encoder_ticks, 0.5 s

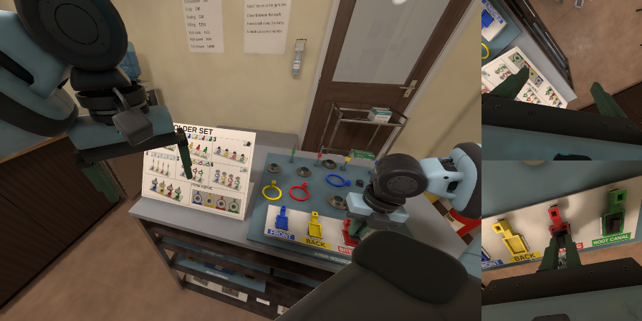R joints 75 111 -66 140 89 -72 -105, 253 -443 929, -1 0 -100, -68 -73 1, 13. L joints 124 9 -66 91 101 -115 86, 432 5 1161, 0 0 -100, 0 100 0, 110. Torso joints 431. Base. Camera 179 -40 1357, 72 -37 -59, -45 -89 0
2901,3311,1300,3641,3059,1226,852,13,3454,2152,1299,3079,3193,738,3026,110,431,0,0,2048

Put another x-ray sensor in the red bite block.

2895,3305,1294,3644,3044,1233,856,8,3453,2152,1299,3079,3193,738,3026,110,431,0,0,2048
